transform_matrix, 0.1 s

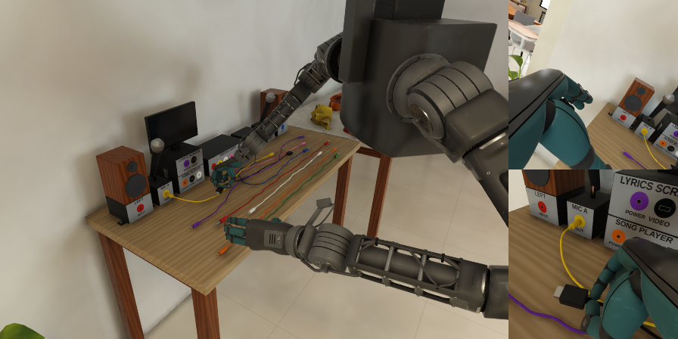R 401 -410 46, 22 41 -88, 88 -48 -1, 0, tips 18 35 106, 19 51 108, 6 44 67, -10 41 59. L 348 100 247, 9 -89 -44, -99 -2 -15, 96, tips 15 12 123, 21 -106 124, 4 -106 125, -13 -107 122. Base. Camera 447 744 726, -14 -88 -46, -99 16 -1
right matrix: 0.426 0.878 0.217 0.401 0.775 -0.478 0.414 -0.410 0.467 -0.008 -0.884 0.046; gripper: 0.000; thumb: 0.018 0.035 0.106; index: 0.019 0.051 0.108; middle: 0.006 0.044 0.067; ring: -0.010 0.041 0.059
left matrix: -0.129 -0.988 0.086 0.348 -0.451 -0.019 -0.893 0.100 0.883 -0.154 -0.443 0.247; gripper: 0.096; thumb: 0.015 0.012 0.123; index: 0.021 -0.106 0.124; middle: 0.004 -0.106 0.125; ring: -0.013 -0.107 0.122
base: 0.000 0.000 0.000

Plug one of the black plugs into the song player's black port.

right matrix: 0.545 0.792 0.273 0.403 0.694 -0.610 0.384 -0.413 0.471 -0.020 -0.882 0.058; thumb: 0.018 0.038 0.105; index: 0.020 0.048 0.106
left matrix: -0.128 -0.988 0.086 0.348 -0.451 -0.019 -0.893 0.100 0.883 -0.153 -0.443 0.247
base: 0.000 0.000 0.001
